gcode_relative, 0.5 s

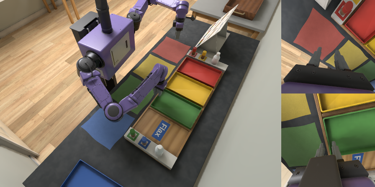R 421 -47 887, 1 -1 -100, 100 -9 1, 26. L 340 431 991, 0 -1 -100, 39 -92 0, 44. Base. Camera 654 -631 1800, -30 48 -83, 87 50 -3

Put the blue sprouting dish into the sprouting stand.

T1 G91 G1 X-8.4 Y-73.0 Z29.6 A0.4 B0.2 C1.2 S26.4
